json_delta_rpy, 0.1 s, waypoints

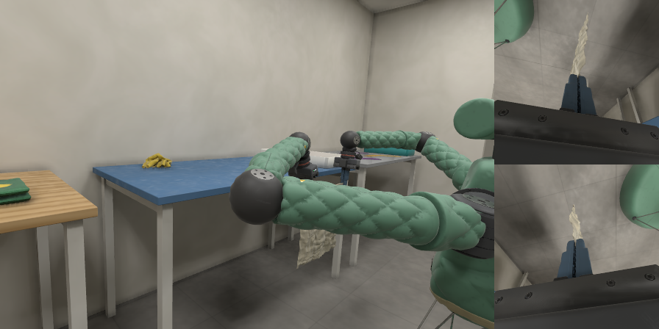R 607 -149 783, 0 10 -99, -100 -1 0, 2. L 604 171 784, 0 -34 -94, 100 0 0, 2. Base. Camera -13 1100 1040, 71 -69 -14, -69 -72 4

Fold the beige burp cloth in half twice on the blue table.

{"right": {"position": {"x": -0.1, "y": 0.0, "z": 22.5}, "rotation": {"roll": -0.2, "pitch": 0.4, "yaw": -0.1}, "grip": 0.00}, "left": {"position": {"x": 0.3, "y": 0.2, "z": 22.3}, "rotation": {"roll": 0.4, "pitch": -0.2, "yaw": -0.6}, "grip": 0.00}, "base": {"forward": 0.0, "left": -0.4, "turn_left": 0.0}}
